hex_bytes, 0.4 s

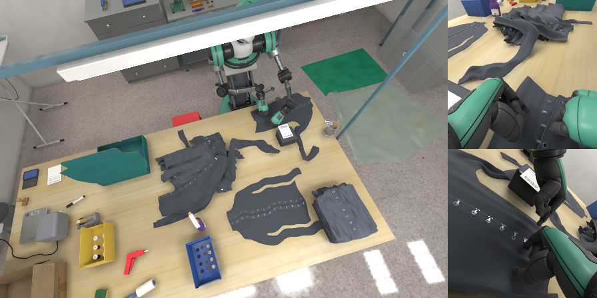R 218 1431 1011, 1 100 0, 26 -1 -96, 16, tips 15 25 125, 15 68 126, 6 44 74, -10 40 66, -21 39 60. L 243 1398 915, -39 86 33, 52 -9 85, 0, tips 21 -44 80, 18 -47 124, 6 -43 75, -10 -40 66, -22 -39 60. Base. Camera 1450, -7 90 44, 100 8 0

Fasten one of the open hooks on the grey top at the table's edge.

8028217FA800800800F398008367FF80D7B8804800800800800800800800800800800800800800800800FFF800800800800800800800800800800800800800800800800800800
